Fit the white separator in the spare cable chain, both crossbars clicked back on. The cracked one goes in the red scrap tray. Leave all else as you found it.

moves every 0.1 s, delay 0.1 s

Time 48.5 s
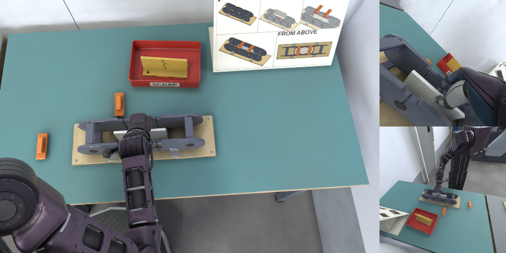C571 R458726326500600507492493599005t512528605i520546606m505546606r491536547l482535543e470677234

R498498500t500494500i501510500m500509500r500500501l500500501
R499496500i500508500m500508500r500499504l500499503
R499488500t500498500m500505500r500499503
R499479501i500501500m500504500r500499505l501499504
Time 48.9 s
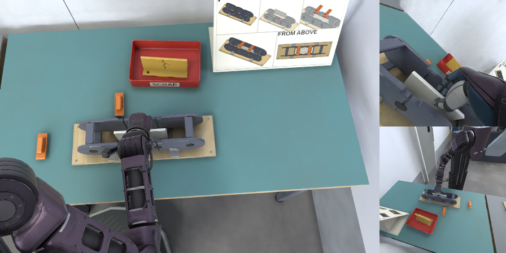C571 R458725326500600507492493599018t512523605i520555606m505552605r491535550l482534545e470677234

R498474502500495499500m500503500r500499504l501499503
R496474504500489499500t500497500i500503500m500504500r500499504l501499503
R492478509499483499500r500500502
R488483514499480500500
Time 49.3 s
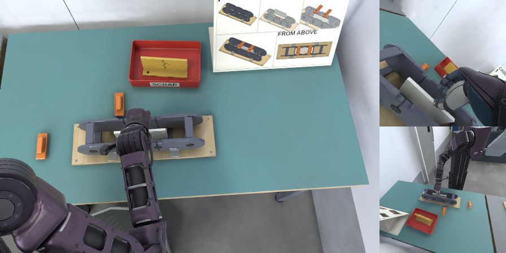C571 R458717327501600508487493599021t512523605i520555606m505556605r491534554l482533549e475673235

R486490519499479499500r500500501l500500501
R485495520499479499500
R484498521499480499500e515493536
R484500520499479500500e508499535
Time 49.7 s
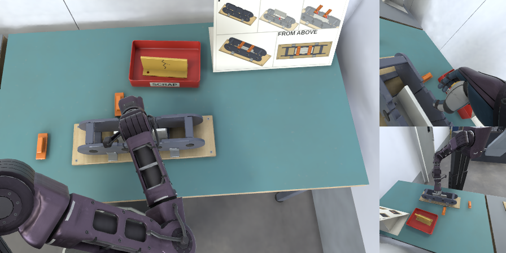C571 R453712334500600506458495591026t512520605i520558606m505558605r492534555l482533550e488665250

R484503521500479500500
R484505520499479499500
R484507520499479499500
R484509520499479499500
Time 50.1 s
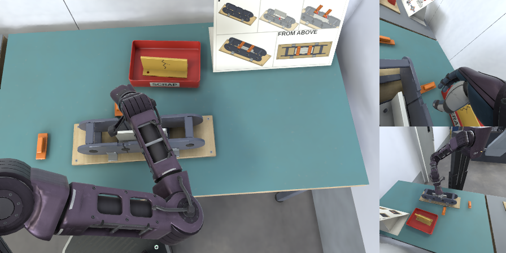C571 R447713341499600505435496576026t512520605i520558606m505558605r492534556l482533550e490664264

R485511519499479500500
R486512518500479500500
R487513517500479499500
R487515516499479499500
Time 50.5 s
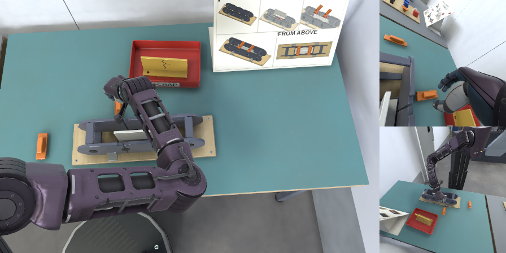C571 R443717348499600503419497558026t512520605i520558606m505558605r492534556l482533550e491661275

R488516515499479499500
R489518514499479499500
R490520512500479499500
R491521510500480499500
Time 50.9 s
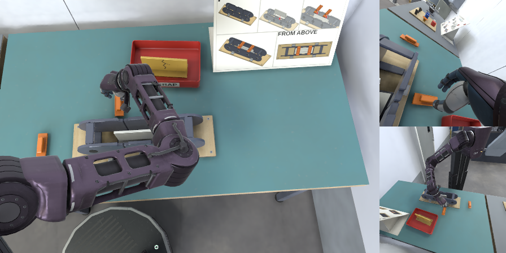C571 R438724354499600502405499531026t512520605i520558606m505558605r492534556l482533550e485663291

R493521508499481500500
R495519506499482499500
R496517503500484499500e482505520
R497514502500487499500e486503516
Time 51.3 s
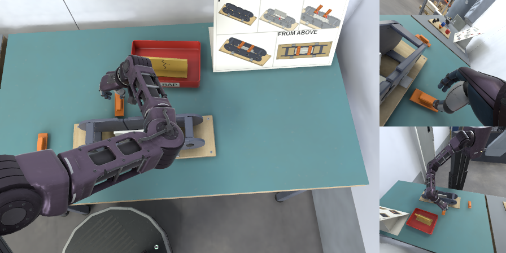C571 R436732357500600500400499506026t512520605i520558606m505558605r492534556l482533550e477666300

R498512500500490500500e488503512
R499509500500492500500
R499505499500495500500
hold
